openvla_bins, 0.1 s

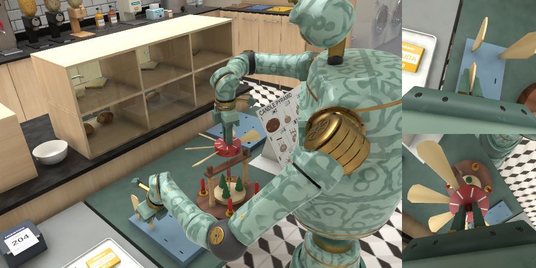R 91 19 1179, 8 87 48, 29 44 -85, 17. L -171 281 1149, -29 62 73, 70 -38 60, 2. Base. Camera 853, -7 -88 -48

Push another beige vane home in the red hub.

128 128 128 128 128 128 0 128 128 128 128 128 128 1 128 128 128
